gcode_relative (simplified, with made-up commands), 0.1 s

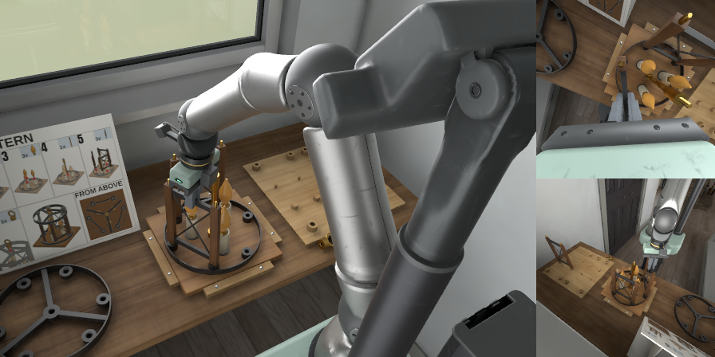R 478 115 973, 8 4 -100, 51 -86 1, 8. Camera -203 416 1719, 60 -44 -67, -51 -85 10

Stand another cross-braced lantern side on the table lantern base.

G91 G1 X0.1 Y0.0 Z-0.9 A0.0 B0.0 C0.0 S0.0
